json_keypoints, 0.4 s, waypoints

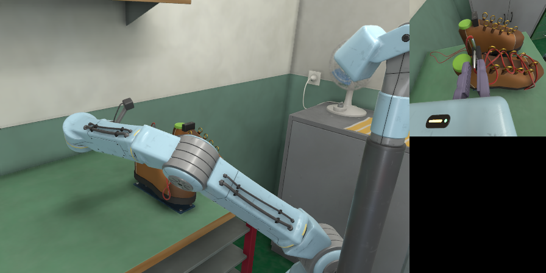R 597 143 196, 1 -97 -26, -100 -2 0, 13. Base. Camera -193 708 563, 64 -68 -36, -71 -70 5
{"arm": {"points": [595.3, 258.4, 227.2, 613.4, 142.8, 196.0, 580.7, 142.3, 196.1]}, "base": [0.0, 0.0, 0.000]}

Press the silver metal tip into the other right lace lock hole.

{"arm": {"points": [597.0, 257.8, 227.4, 608.4, 142.0, 196.3, 588.4, 141.8, 196.4]}, "base": [0.0, -0.1, 0.000]}
